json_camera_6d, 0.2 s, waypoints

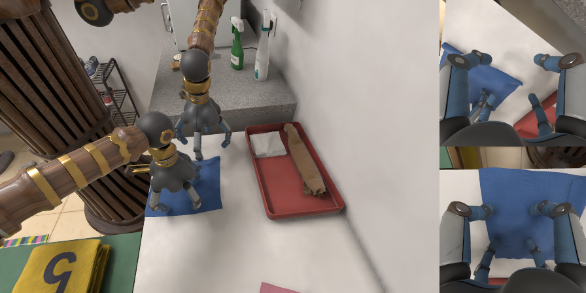R -127 154 657, 5 68 74, 64 -59 49, 100, tips 0 -60 178, 60 0 179, 0 60 179, -60 0 179. L -57 -16 737, 3 70 72, 13 -71 69, 124, tips 0 72 179, 71 0 179, 0 -72 179, -72 0 179. Base. Camera 1419, -5 -68 -74
{"right": {"position": [-0.127, 0.154, 0.657], "rotation": [-0.765, -0.445, 0.466, 0.642, -0.588, 0.492], "gripper": 0.100, "thumb": [0.000, -0.060, 0.178], "index": [0.060, 0.000, 0.179], "middle": [0.000, 0.060, 0.179], "ring": [-0.060, 0.000, 0.179]}, "left": {"position": [-0.057, -0.016, 0.737], "rotation": [-0.991, -0.076, 0.109, 0.130, -0.712, 0.690], "gripper": 0.124, "thumb": [0.000, 0.072, 0.179], "index": [0.071, 0.000, 0.179], "middle": [0.000, -0.072, 0.179], "ring": [-0.072, 0.000, 0.179]}, "base": [0.000, 0.000, 0.000]}

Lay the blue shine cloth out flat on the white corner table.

{"right": {"position": [-0.127, 0.157, 0.661], "rotation": [-0.765, -0.450, 0.460, 0.642, -0.580, 0.501], "gripper": 0.100, "thumb": [0.000, -0.060, 0.178], "index": [0.061, 0.001, 0.180], "middle": [0.001, 0.060, 0.179], "ring": [-0.061, 0.001, 0.180]}, "left": {"position": [-0.063, -0.016, 0.737], "rotation": [-0.982, -0.121, 0.148, 0.190, -0.716, 0.672], "gripper": 0.125, "thumb": [0.000, 0.072, 0.179], "index": [0.072, 0.000, 0.179], "middle": [0.000, -0.072, 0.179], "ring": [-0.072, 0.000, 0.179]}, "base": [0.000, 0.000, 0.000]}
